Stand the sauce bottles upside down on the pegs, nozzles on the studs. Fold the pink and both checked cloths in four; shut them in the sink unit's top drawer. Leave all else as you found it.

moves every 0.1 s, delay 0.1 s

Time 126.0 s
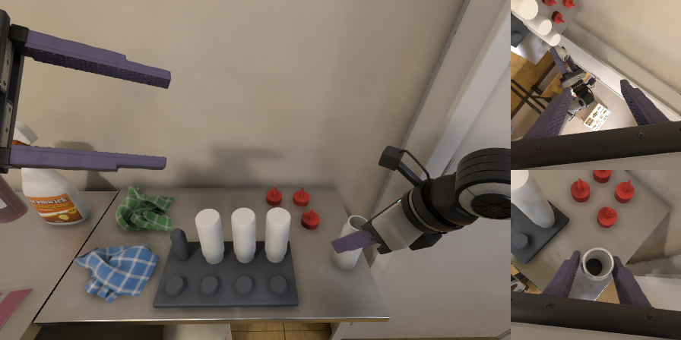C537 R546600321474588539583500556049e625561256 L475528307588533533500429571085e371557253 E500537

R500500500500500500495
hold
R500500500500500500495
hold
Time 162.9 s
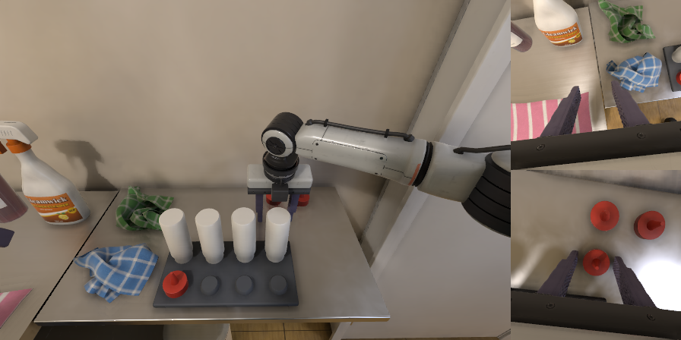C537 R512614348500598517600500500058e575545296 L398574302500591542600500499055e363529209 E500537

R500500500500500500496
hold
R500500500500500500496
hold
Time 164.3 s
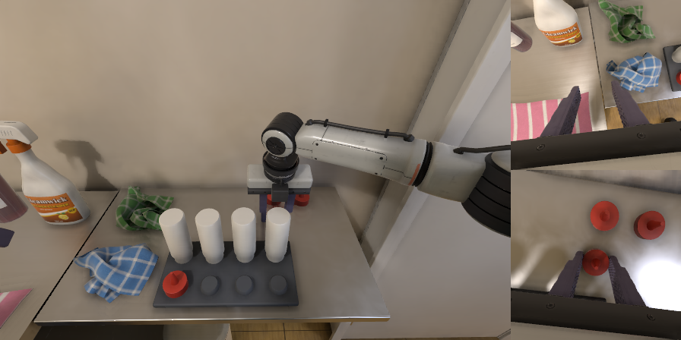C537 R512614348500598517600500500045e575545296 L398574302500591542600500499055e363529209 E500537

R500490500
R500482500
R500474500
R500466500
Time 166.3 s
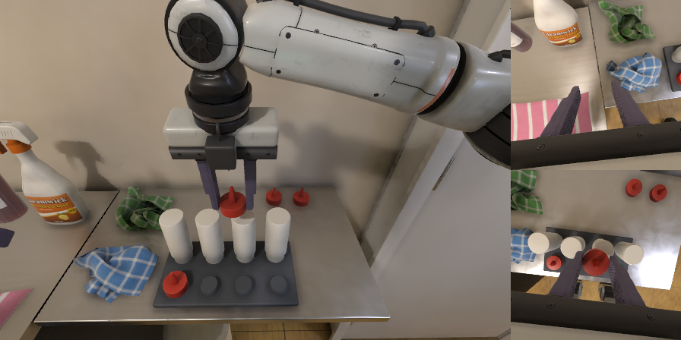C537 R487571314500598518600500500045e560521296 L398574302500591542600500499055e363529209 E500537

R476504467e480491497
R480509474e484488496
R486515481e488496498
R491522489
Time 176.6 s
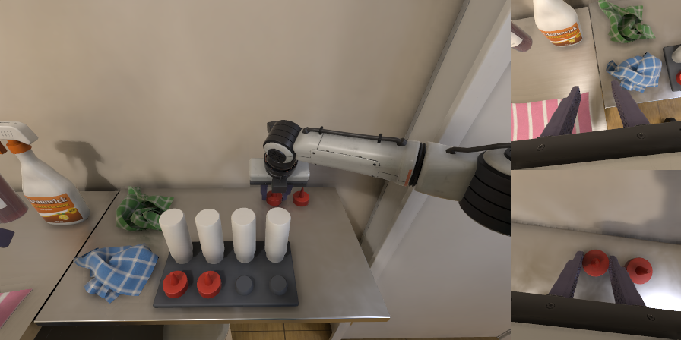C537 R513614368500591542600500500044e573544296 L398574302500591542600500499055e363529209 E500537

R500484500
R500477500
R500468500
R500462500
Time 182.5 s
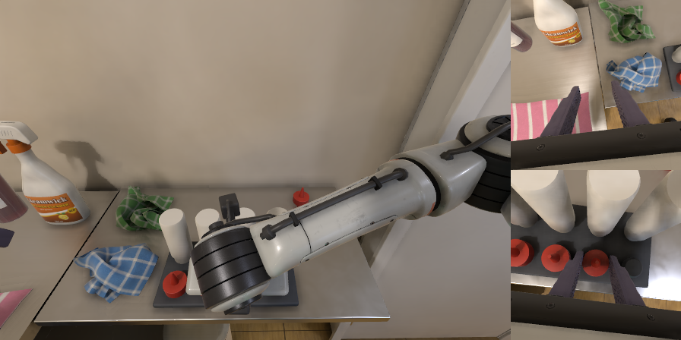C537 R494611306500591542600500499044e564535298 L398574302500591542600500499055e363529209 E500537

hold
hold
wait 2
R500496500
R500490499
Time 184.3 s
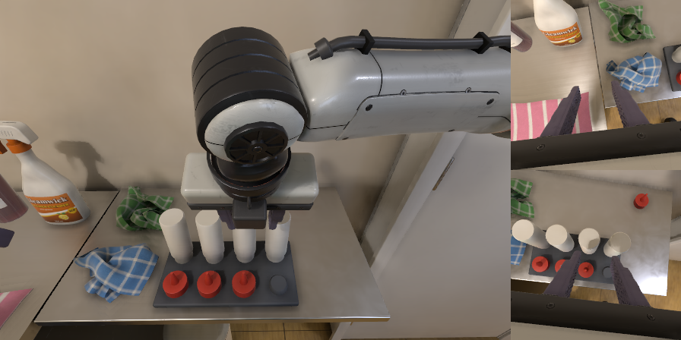C537 R500573314500591542600500500055e575518293 L398574302500591542600500499055e363529209 E500537

R523500537e523503495
R523499537
R523501537
R523501538501500500503
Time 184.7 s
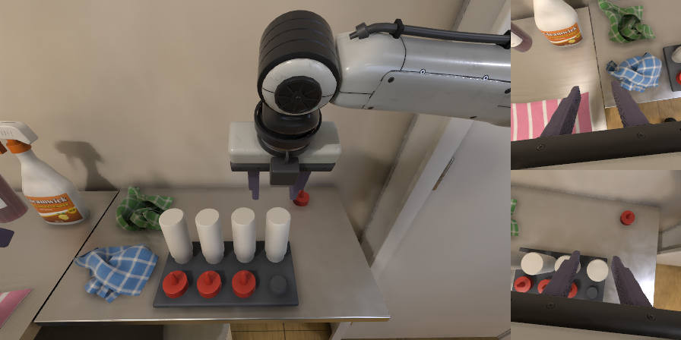C537 R512573332500591542600500500058e584520291 L398574302500591542600500499055e363529209 E500537

R523500538
R523500538
R523500537
R523500537500500500503
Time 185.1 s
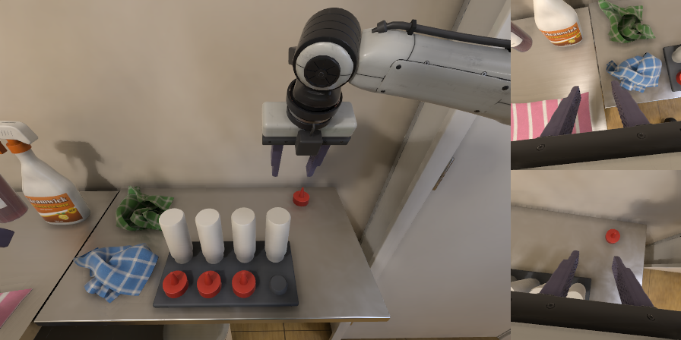C537 R522573349500591542600500500061e589523290 L398574302500591542600500499055e363529209 E500537

R522502536
R520505533
R516511526
R511517520e502506500
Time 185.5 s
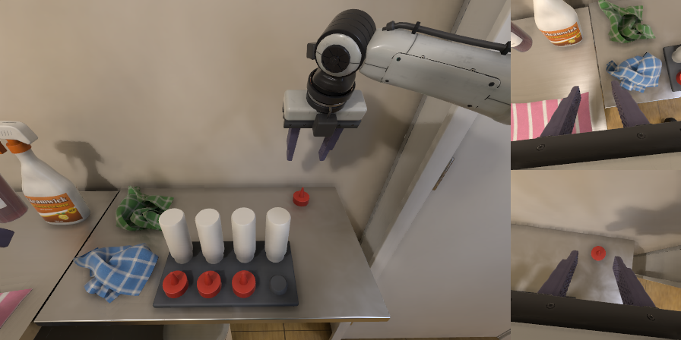C537 R530575361500591541600500500061e590526290 L398574302500591542600500499055e363529209 E500537

R507524514
R503529508
R501533504
R500533503
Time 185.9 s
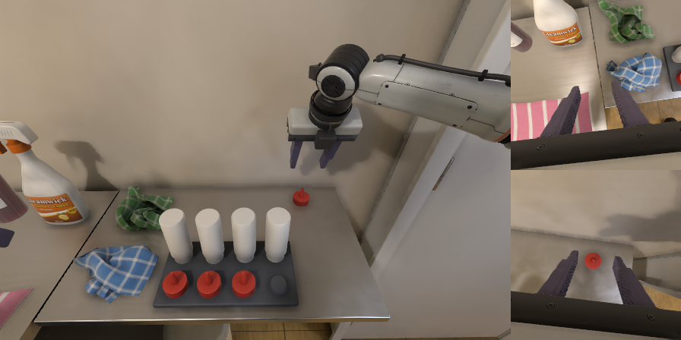C537 R532590366500591542600500500061e590531291 L398574302500591542600500499055e363529209 E500537

R500533503
R500533502
R499530502
R499527502
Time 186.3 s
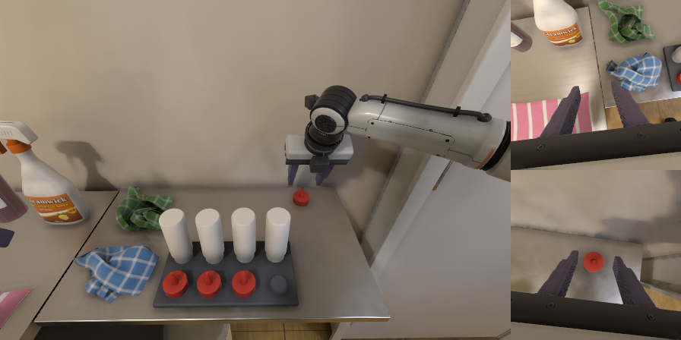C537 R531603367500591542600500500061e590538292 L398574302500591542600500499055e363529209 E500537

R500524501
R500521500
R500516500e501504499
R500512500
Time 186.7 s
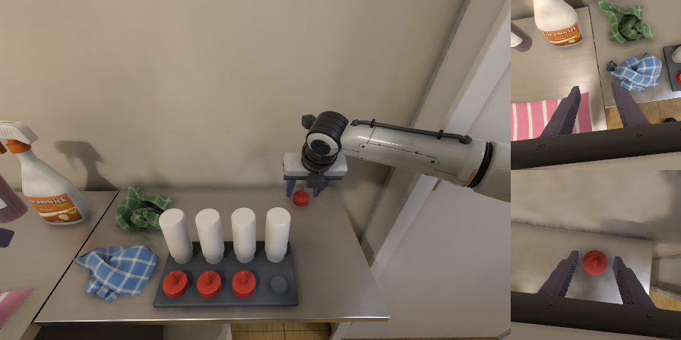C537 R531611367500591542600500500061e590542292 L398574302500591542600500499055e363529209 E500537

R500508500
R500505500
hold
R500501500
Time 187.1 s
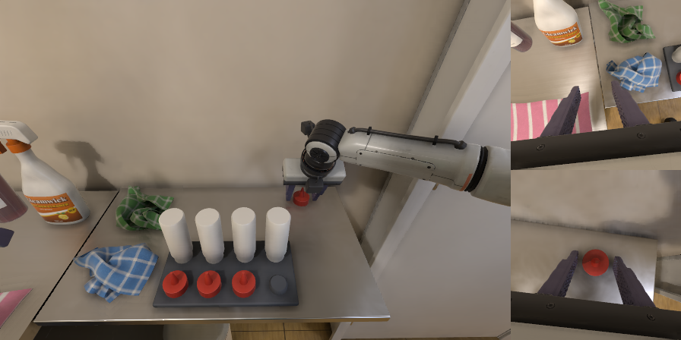C537 R531614367500591542600500500061e589543292 L398574302500591542600500499055e363529209 E500537

hold
hold
R500500500500500500496
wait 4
R500500500500500500496
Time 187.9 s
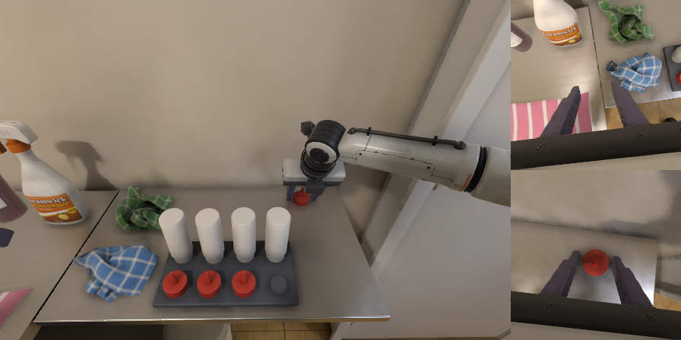C537 R531614367500591542600500500057e589543292 L398574302500591542600500499055e363529209 E500537

hold
R500500500500500500496
hold
R500500500500500500496
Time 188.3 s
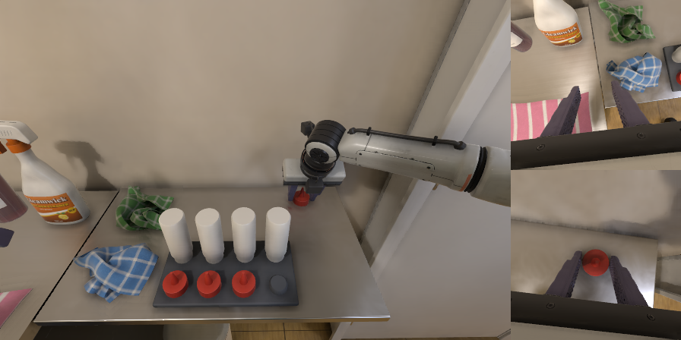C537 R531614367500591542600500500049e589543292 L398574302500591542600500499055e363529209 E500537

hold
R500500500500500500496
hold
R500500500500500500496
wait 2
R500496500
R500490500
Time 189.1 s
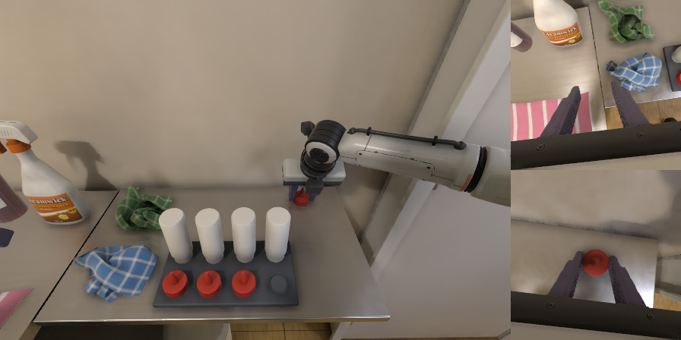C537 R531613367500591542600500500045e589543292 L398574302500591542600500499055e363529209 E500537

R500482499
R500474500
R501465500
R500460500
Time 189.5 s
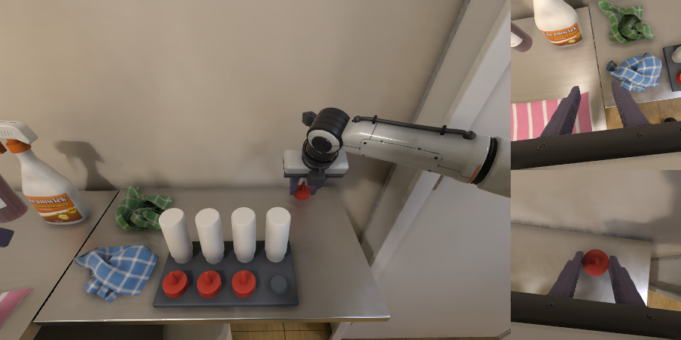C537 R531604367500591542600500500045e590538292 L398574302500591542600500499055e363529209 E500537

R500457500
R500456500
R499457498e497477499
R498460496e499478497
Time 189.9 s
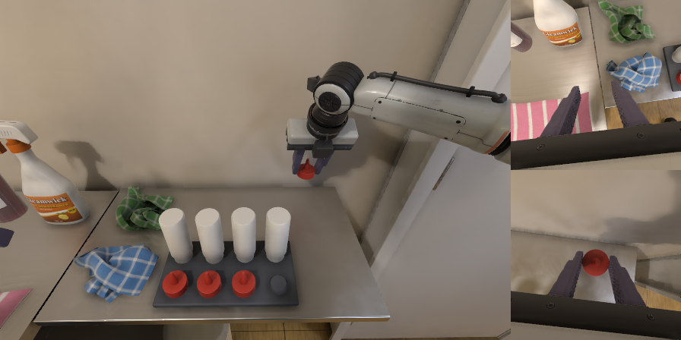C537 R532585367500591542600500500045e590529291 L398574302500591542600500499055e363529209 E500537

R497466490
R495474482
R492484473
R490492466
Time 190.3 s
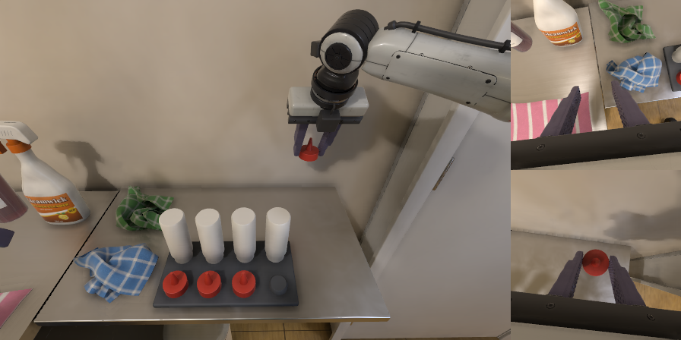C537 R530572361500591542600500500045e591523290 L398574302500591542600500499055e363529209 E500537

R488497462
R487500459
R486501457e503493497
R486501457
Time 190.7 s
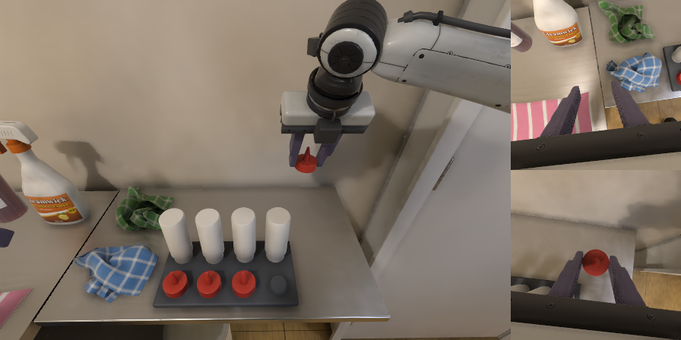C537 R524570343500590543600500500045e593521288 L398574302500591542600500499055e363529209 E500537

R486501457
R486502457
R486502457
R486501458
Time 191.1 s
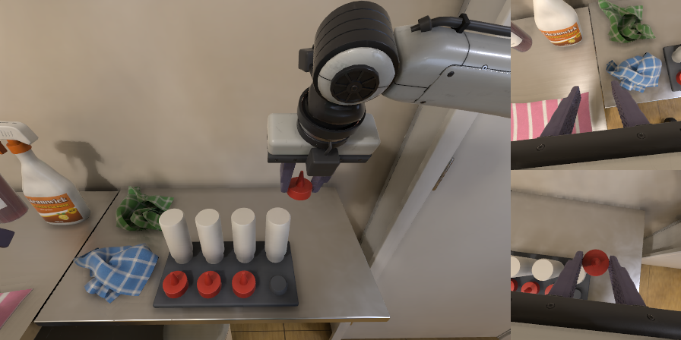C537 R518571324500590543600500500045e592519288 L398574302500591542600500499055e363529209 E500537

R487502459
R488504462e486491503
R489509469
R491515477
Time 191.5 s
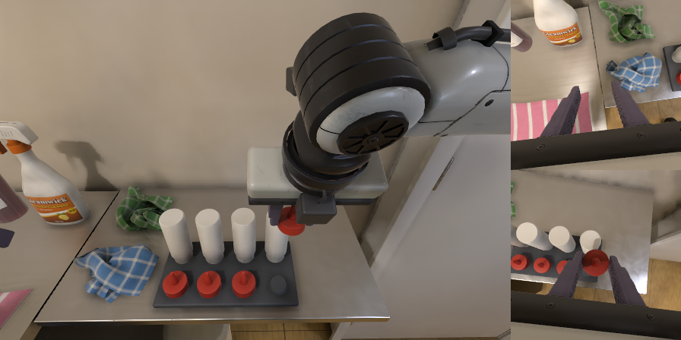C537 R512573306500590543600500500045e586516290 L398574302500591542600500499055e363529209 E500537

R495523487
R497529495
R499532501
R500533504
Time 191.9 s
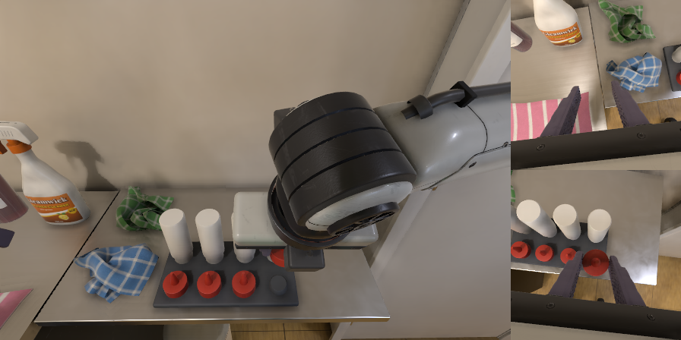C537 R510583302500591542600500500045e583522292 L398574302500591542600500499055e363529209 E500537

R500532505
R499530505
R499527504
R500523503
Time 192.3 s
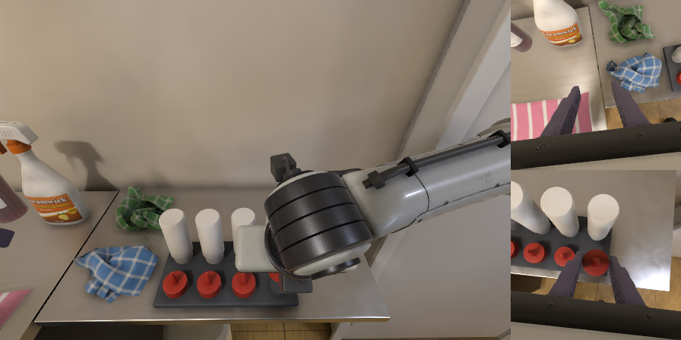C537 R510597304500591542600500500045e583530294 L398574302500591542600500499055e363529209 E500537

R500519503
R501514503
R500509501
R500506501
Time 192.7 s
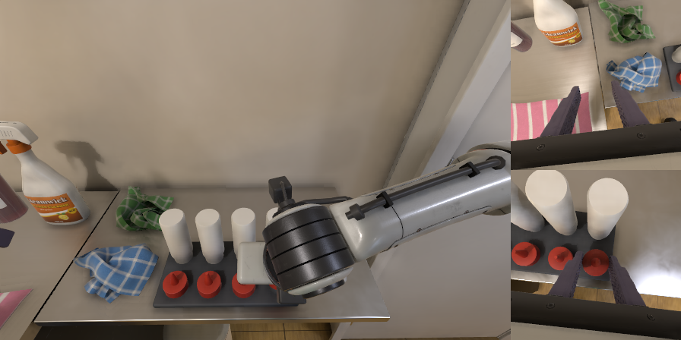C537 R510605305500591542600500500045e583534294 L398574302500591542600500499055e363529209 E500537

hold
hold
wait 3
R500500499
hold
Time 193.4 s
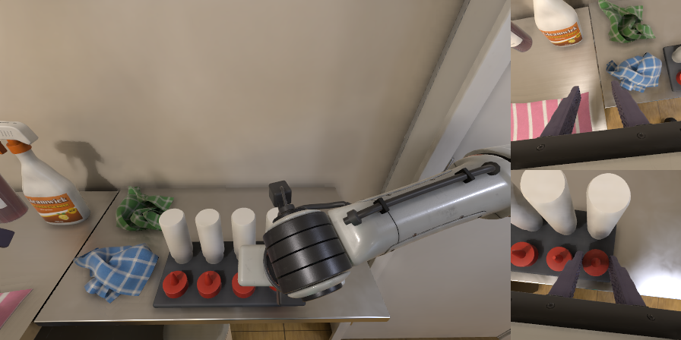C537 R510606306500591542600500500045e583534294 L398574302500591542600500499055e363529209 E500537

hold
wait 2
R500502500
R500504500
R500505500
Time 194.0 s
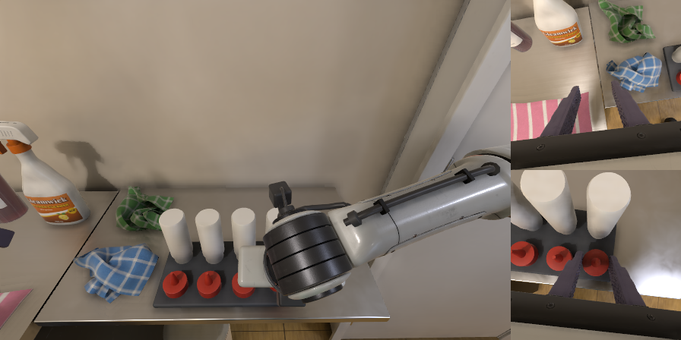C537 R510606306500591542600500500045e583534294 L398574302500591542600500499055e363529209 E500537

R500506500
R500506500
R500505500
R500505500
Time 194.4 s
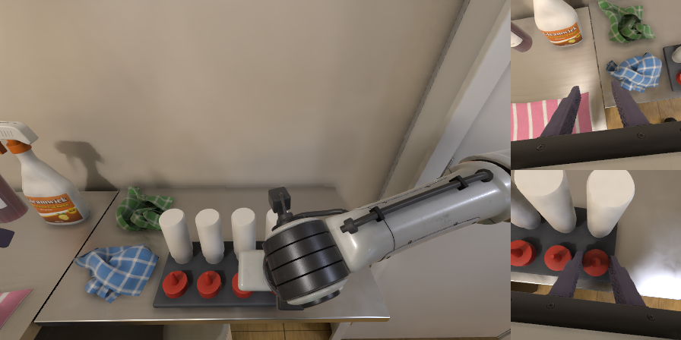C537 R510609305500591542600500500045e582536294 L398574302500591542600500499055e363529209 E500537

R500505501
R500505501
hold
hold
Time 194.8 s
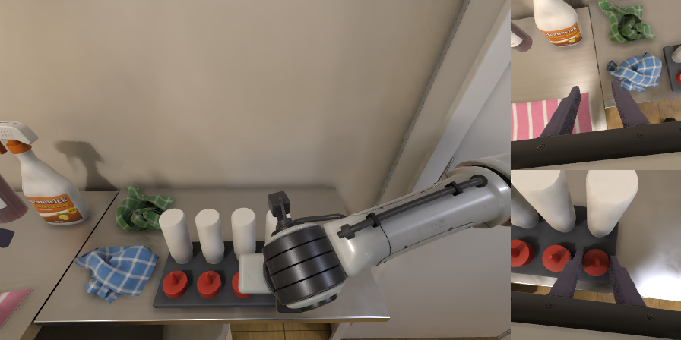C537 R510611306500591542600500500045e582537294 L398574302500591542600500499055e363529209 E500537

hold
R500500500500500500510
R500500500500500500507
hold
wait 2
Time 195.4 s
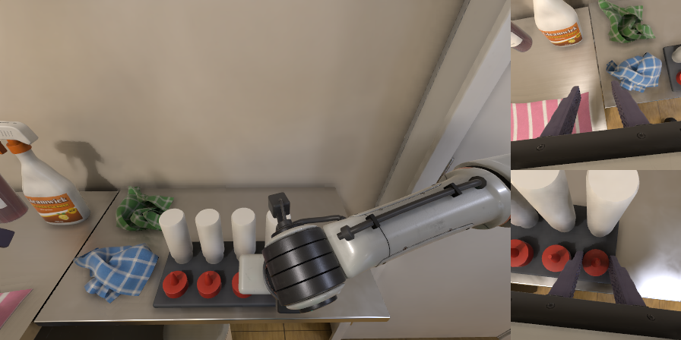C537 R510611306500591542600500500052e582537294 L398574302500591542600500499055e363529209 E500537

hold
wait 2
R500498499
R500495499
R500489499
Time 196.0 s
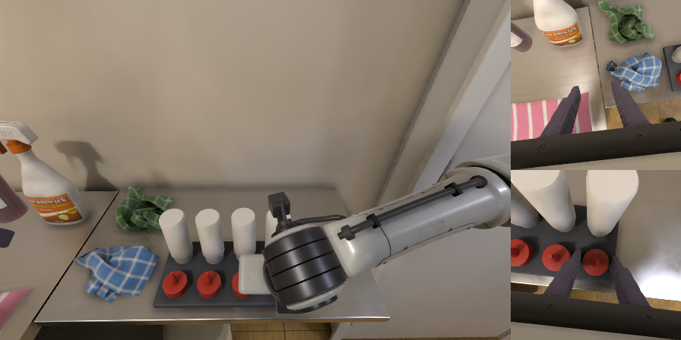C537 R510609305500591542600500500052e582536294 L398574302500591542600500499055e363529209 E500537

R501484499
R501479499
R502475499
R506471500e507480495
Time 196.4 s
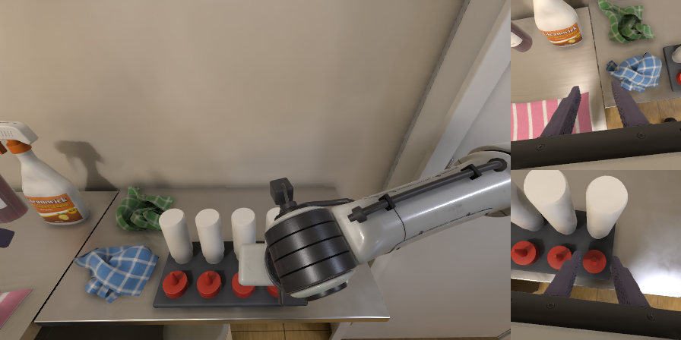C537 R511601305500591542600500500052e584531294 L398574302500591542600500499055e363529209 E500537

R510469501
R514468502
R518469503
R523469504500501500500
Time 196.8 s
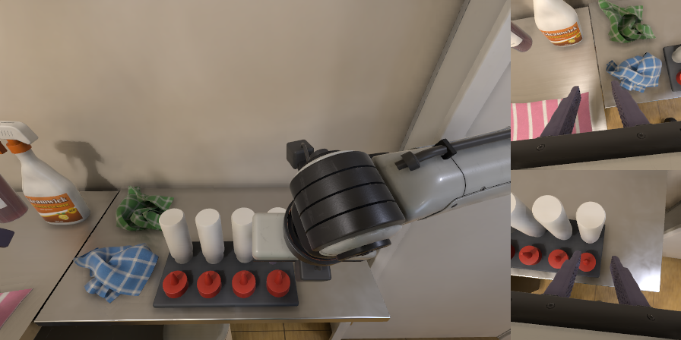C537 R517587306500591542600500500052e591523289 L398574302501591542600500499055e363529209 E500537

R526470505
R525472505
R522475505500500499503
R518480504
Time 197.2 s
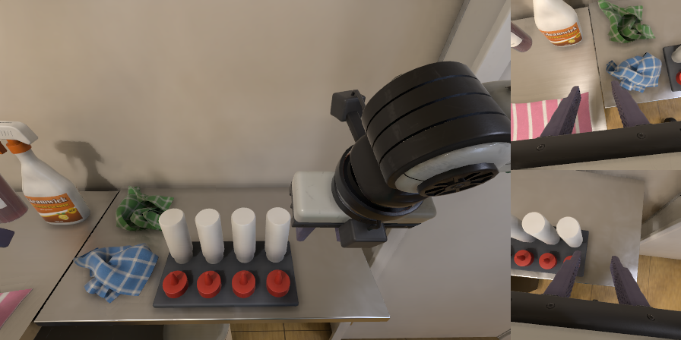C537 R528574308500591542600500499052e602519282 L398574302501591542600500499055e363529209 E500537

R514485503
R510489502
R507493502500500500503
hold
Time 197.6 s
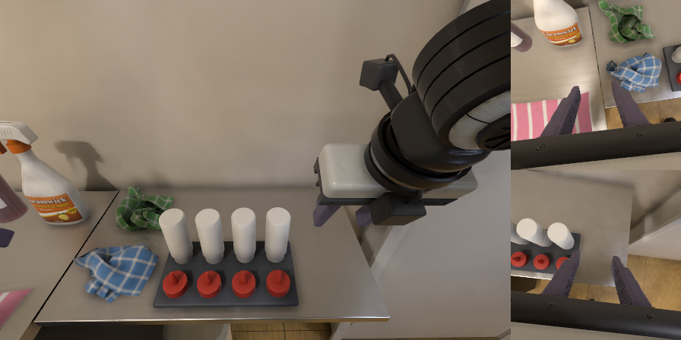C537 R532569309500591542600500500055e607518278 L398574302500591542600500499055e363529209 E500537

hold
hold
hold
hold
R500500500500502500500 L502500501500498500500
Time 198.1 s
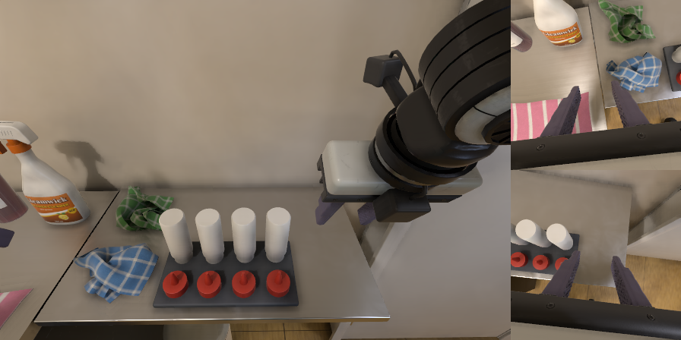C537 R533569309500591542600500499055e607518278 L398574302500591542600500499055e363529209 E500537

R500500500499503501500 L505500501499497500500
R500500501499505501500 L508500502499495499500
R501500502498508502500 L512499503498492498500
R501500502498511502500 L516499504497489498500
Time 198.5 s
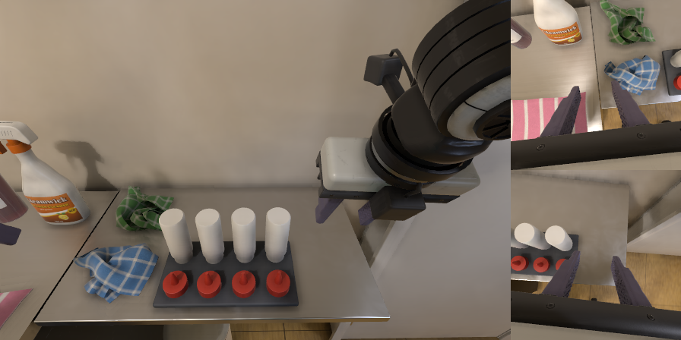C537 R533569309502591541600502491055e606518279 L401573303498591540600498508055e362532216 E500537

R500501503497513503500 L520500506497487497500
R500501504497515503500 L523500506497485497500
R501500504497516504497e494496502 L524499506497484497497
R501500503496516504500e495496502 L525498506496483496500e513519553
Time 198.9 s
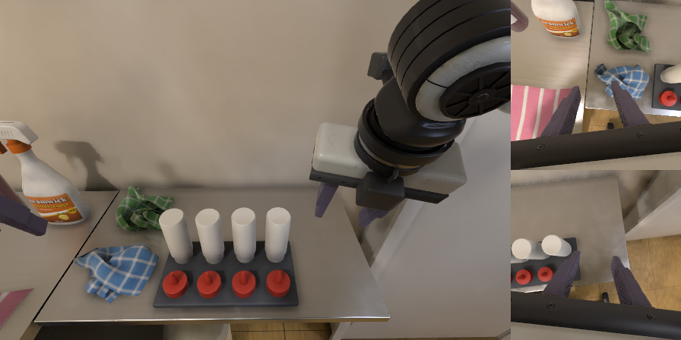C537 R533569311506593536595506469055e603517281 L411573305494593535595495529055e363542237 E500537

R501500503496516504500 L526498506496483496500e515509548
R500501503496517504500 L526499506496484497500e517503544
R500501503497517504500 L526499506497484497500e518496538
R500500503497516503500 L526498506497483496500e517490532
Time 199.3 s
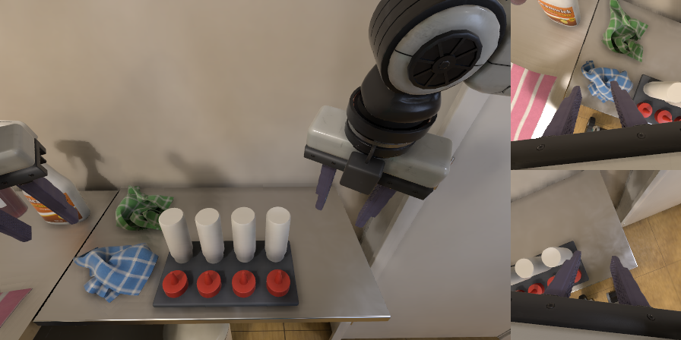C537 R533569312509596528583509445052e601516282 L422572308491596528584492553052e371544257 E500537

R500500503496516503500 L526499505496483496500e516486528
R500501503496516504500 L525499505496484496500e517487526
R500500503497516504500 L526498506497484496500e517488524
R500500503497517504500e499498500 L527498506497483496500e518489522
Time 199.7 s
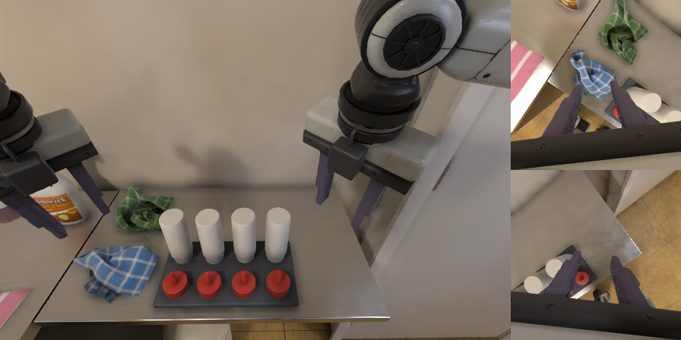C537 R533570313509598520567509426052e599516283 L434572311490597520568492573052e379539269 E500537

R500500503497517504500 L526499506497483496500e518488520
R500500503496516504500 L526499506497484496500e518488518
R499500503496516503497 L527498506497484496497e516485515
R499501503497516503500 L527498505496484496500e517484514
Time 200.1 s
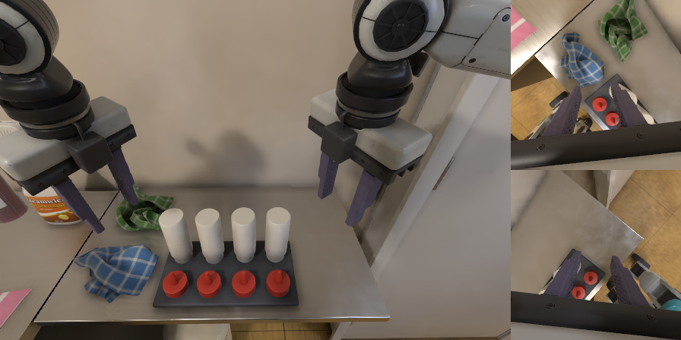C537 R533569315508599511542507409052e598516284 L447571313492599512543493590052e387532278 E500537

R500500504497516504500 L527498506496484495500e517483512
R500500503496517504500 L527499506497483496500e517485511
R499500503496516504500 L526499506497484496500e518484510
R499500503497515503500 L525498506497485496500e516485508
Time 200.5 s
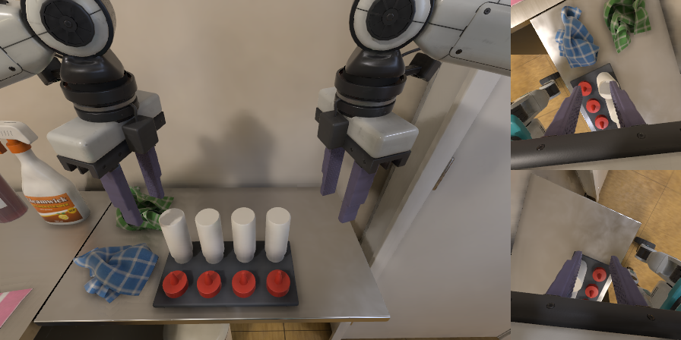C537 R533569316504600505521504402049e598516284 L457570316495600505522496597049e395525283 E500537

R499500503498514503500 L523498505498486496500e514486506
R499500502498511503500 L519499504498489497500e513488505
R500500502498509502500 L514499503498491498500e509491503
R500500502498506501500 L510499502499494498500e505493501
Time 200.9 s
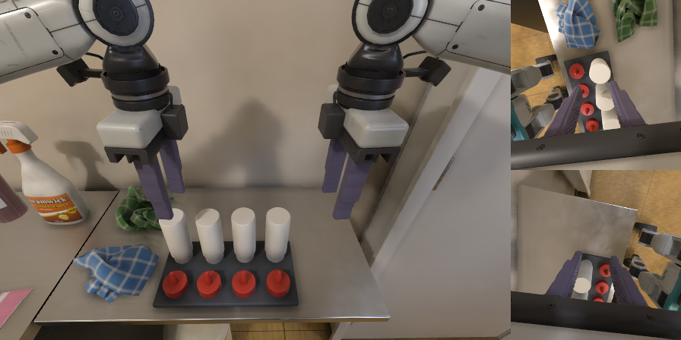C537 R533569317501600501502501400049e598517284 L466570318498600501504500600049e401520285 E500537

R499500501499504501500 L506499501500496499500e503494500
Le501496499
hold
L500500501
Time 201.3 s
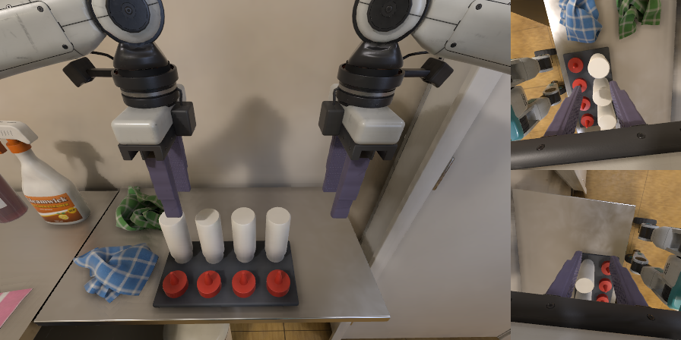C537 R532569318500600500499500400049e598517284 L467569318499600500500500600049e402518285 E500537

hold
B499500500
B493500500
L500500499 B483500500
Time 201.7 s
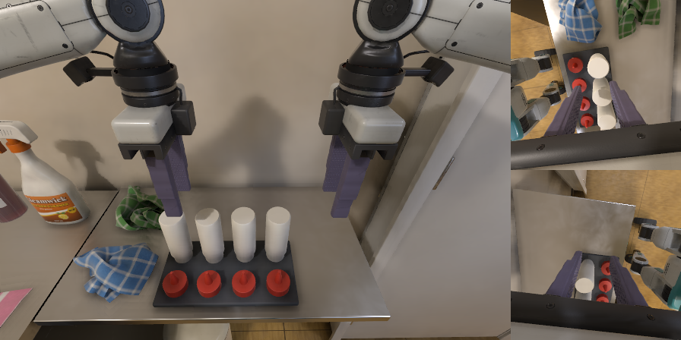C538 R532569317500600500499500400049e598517284 L467570318499600500500500600049e402518285 E500537

B471500500
B460500500
B450500500
B443500500
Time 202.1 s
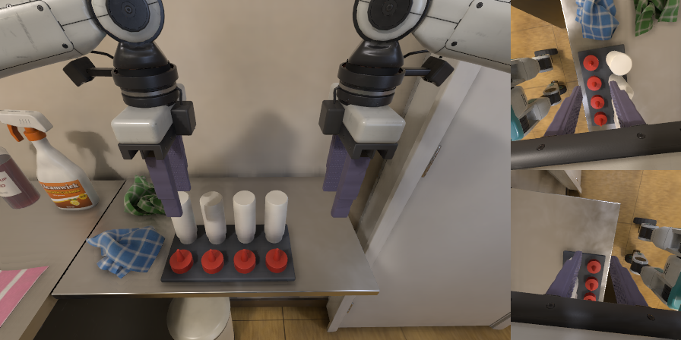C538 R532569317500600500499500400049e598517287 L467570318499600500500500600049e402518288 E500537

B439500500
B437500501
B437500501
B440500500
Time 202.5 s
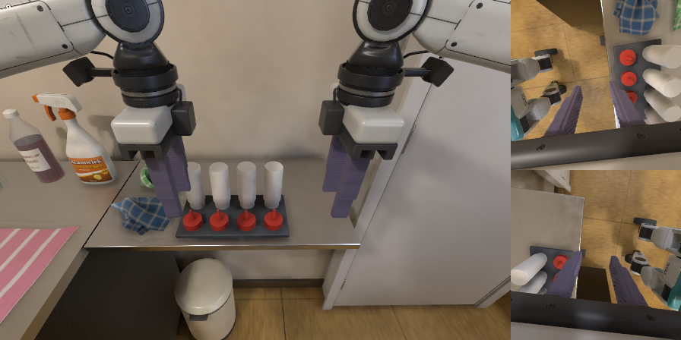C537 R532569318500600500499500400049e598517288 L467570318499600500500500600049e402518289 E500537

B445500500
B451500500
B460500500
B471500500
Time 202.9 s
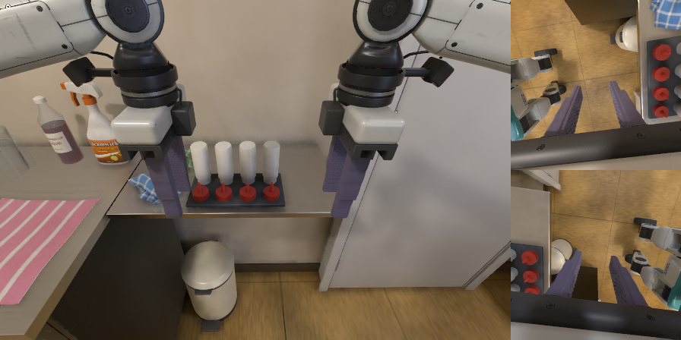C537 R532569318500600500499500400049e598517286 L467569318499600501500499600049e402518288 E500537

B482500500
hold
B500500504
B501500510
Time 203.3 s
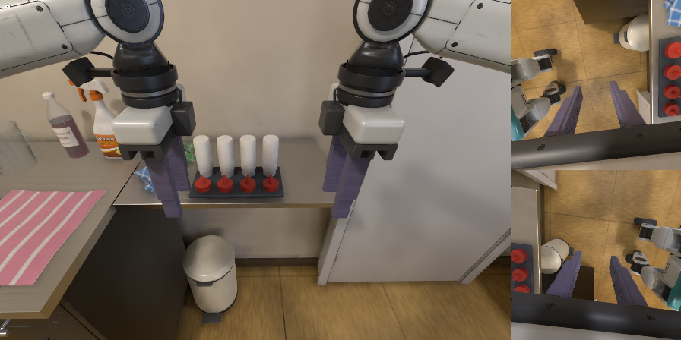C537 R532569318500600500499500400049e598517284 L467569318499600501500499600049e402518285 E500537

B500500517
B500500524
B500500530
L499500501 B499500536
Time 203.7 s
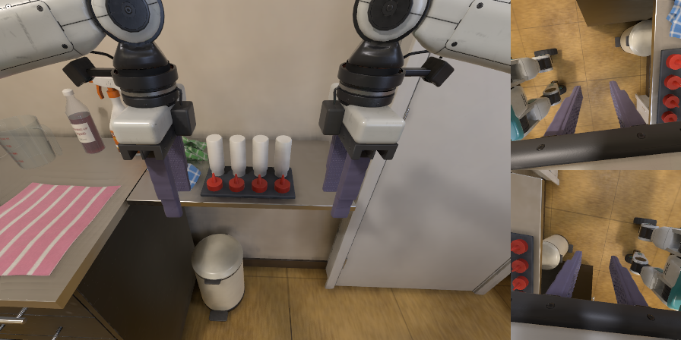C537 R532569318500600500499500400049e598517284 L467570318499600500500500600049e402518285 E500537

L499500500 B499500542
B500500548
R499500500 B500500553
B500500558
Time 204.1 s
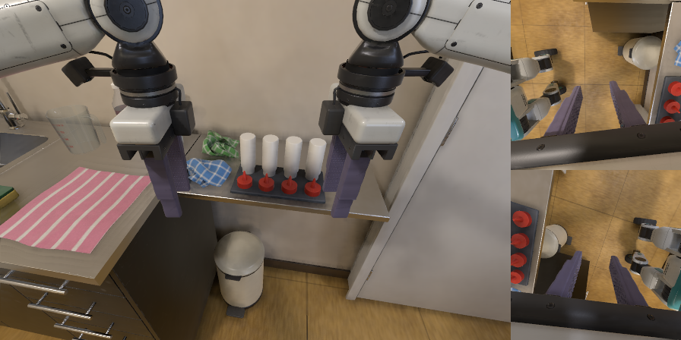C537 R532569318500600500499500400049e598517284 L467569318499600501500499600049e402518285 E500537

L499500500 B500500563
B500500567
R499500500 B500500571
B500500574
